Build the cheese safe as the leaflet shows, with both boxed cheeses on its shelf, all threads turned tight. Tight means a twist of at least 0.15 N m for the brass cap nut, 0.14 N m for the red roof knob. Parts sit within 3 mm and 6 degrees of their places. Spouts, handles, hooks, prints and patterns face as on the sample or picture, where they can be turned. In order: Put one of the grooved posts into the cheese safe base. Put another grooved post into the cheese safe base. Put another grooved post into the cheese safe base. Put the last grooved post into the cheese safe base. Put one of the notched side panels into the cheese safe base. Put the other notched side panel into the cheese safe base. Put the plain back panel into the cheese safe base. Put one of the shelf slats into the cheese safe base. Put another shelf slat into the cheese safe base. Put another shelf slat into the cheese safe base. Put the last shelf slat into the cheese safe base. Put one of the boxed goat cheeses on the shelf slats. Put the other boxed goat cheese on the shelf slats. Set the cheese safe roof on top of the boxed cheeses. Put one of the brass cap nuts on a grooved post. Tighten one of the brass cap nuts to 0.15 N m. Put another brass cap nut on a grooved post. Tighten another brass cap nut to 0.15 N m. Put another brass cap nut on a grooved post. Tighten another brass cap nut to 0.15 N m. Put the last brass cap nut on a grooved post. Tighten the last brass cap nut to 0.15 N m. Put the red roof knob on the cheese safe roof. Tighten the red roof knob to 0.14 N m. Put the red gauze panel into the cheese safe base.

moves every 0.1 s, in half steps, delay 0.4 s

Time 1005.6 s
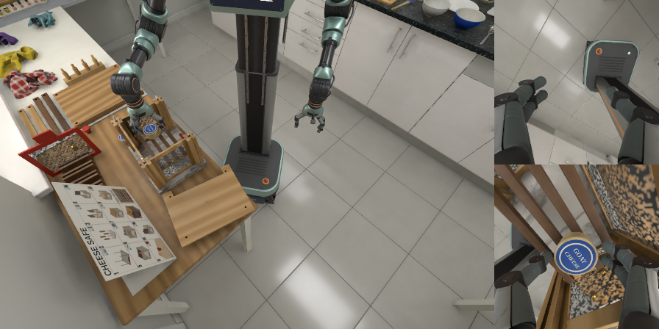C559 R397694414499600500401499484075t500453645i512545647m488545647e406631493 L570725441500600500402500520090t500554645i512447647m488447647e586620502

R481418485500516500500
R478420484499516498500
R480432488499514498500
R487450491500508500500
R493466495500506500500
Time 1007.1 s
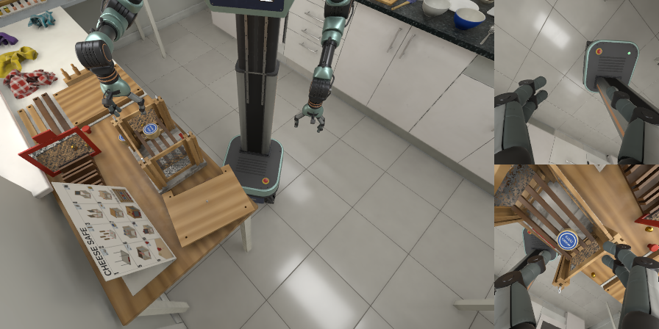C559 R390663410500600500400500502078t500452645i512547647m488547647e383615489 L570725441500600500402500520090t500554645i512447647m488447647e586620504

B454460527
B453459527
B453459527
B454460527
B459465524
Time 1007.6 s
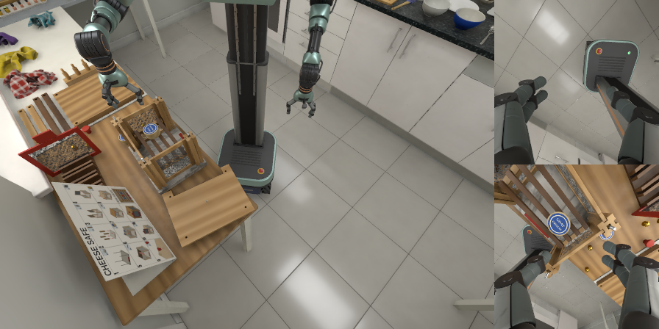C559 R384663423499600500400499494078t500452645i512547647m488547647e371614501 L561725467500600500401500513090t500554645i512447647m488447647e572619530

B464469521
B471475516
B481484511
B490491506
hold
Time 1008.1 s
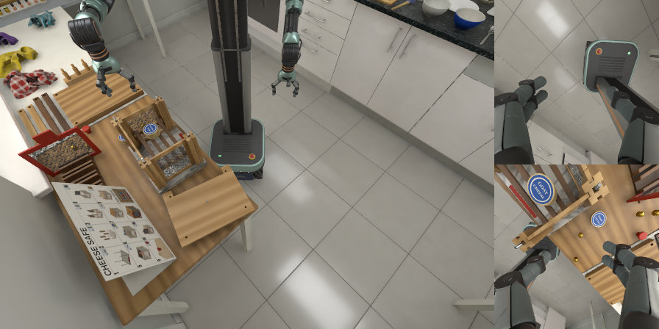C559 R373663440500600500401500485078t500452645i512547647m488547647e353615515 L545725501500600500400500503090t500554645i512447647m488447647e550620565

hold
hold
hold
hold
hold
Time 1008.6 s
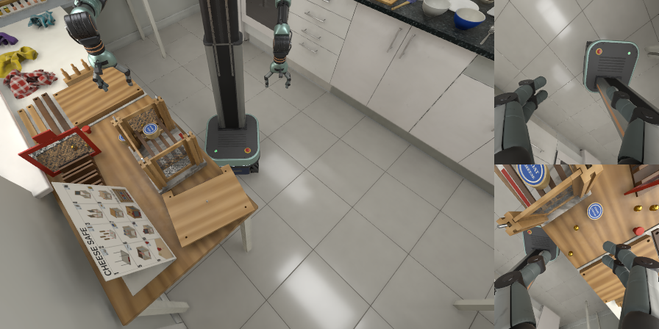C559 R368663446500600500402500481078t500452645i512547647m488547647e346615520 L538725514501600500400501499090t500554645i512447647m488447647e541620577

hold
hold
hold
hold
R496512497500504500500
